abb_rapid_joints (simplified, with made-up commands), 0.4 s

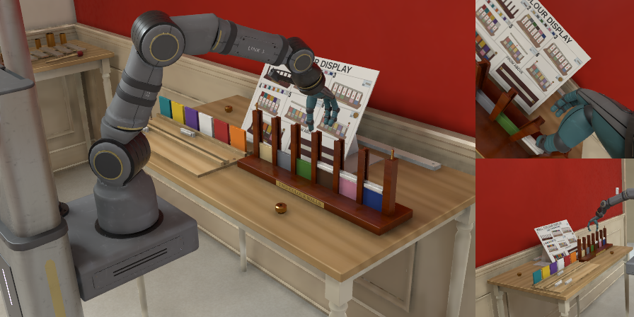R joints 55 18 40 97 4 36 -23, 531 -123 965, -3 4 -100, 100 2 -3, 46, tips 13 10 104, 18 68 106, 4 68 105. Torso joints 470. Base. Camera -419 -1017 1461, 56 72 -41, 78 -63 -5
MoveAbsJ [55.3,17.5,40.0,97.2,4.4,36.5,-23.3], v10, fine, tool0;
g_MoveTo 45.6;
Set_thumb [12.8,10.2,104.2];
Set_index [17.7,68.3,105.5];
Set_middle [3.5,68.5,105.3];
Set_torso [469.8];
Set_base [0.0,0.0,0.0];

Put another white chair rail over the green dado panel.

MoveAbsJ [41.4,6.8,41.3,102.7,-1.8,36.4,-1.2], v300, fine, tool0;
g_MoveTo 45.8;
Set_thumb [12.9,9.9,104.2];
Set_index [17.1,68.5,105.4];
Set_middle [3.6,68.6,105.2];
Set_base [0.0,-0.2,0.0];
